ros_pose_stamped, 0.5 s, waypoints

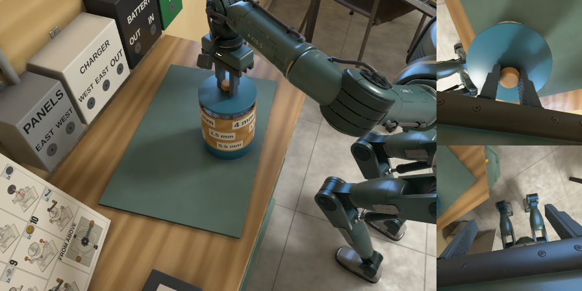R 416 14 340, 0 0 -100, 0 -100 0, 110. L 433 435 210, 0 0 -100, 100 -7 0, 29. Base. Camera 45 897 776, 41 -45 -80, -76 -65 -2
right_pose: {position: {x: 0.4162, y: 0.0142, z: 0.3397}, orientation: {x: 1.000, y: 0.000, z: 0.000, w: 0.000}}
right_gripper: {position: 0.1100}
left_pose: {position: {x: 0.4327, y: 0.4350, z: 0.2098}, orientation: {x: 0.731, y: 0.683, z: -0.001, w: 0.002}}
left_gripper: {position: 0.0288}
base: {forward: 0.0000, left: 0.0000, turn_left: 0.000}

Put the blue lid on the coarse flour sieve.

right_pose: {position: {x: 0.4161, y: 0.0142, z: 0.3398}, orientation: {x: 1.000, y: 0.000, z: 0.000, w: 0.000}}
left_pose: {position: {x: 0.4323, y: 0.4347, z: 0.1965}, orientation: {x: 0.731, y: 0.683, z: -0.002, w: 0.002}}
left_gripper: {position: 0.0006}
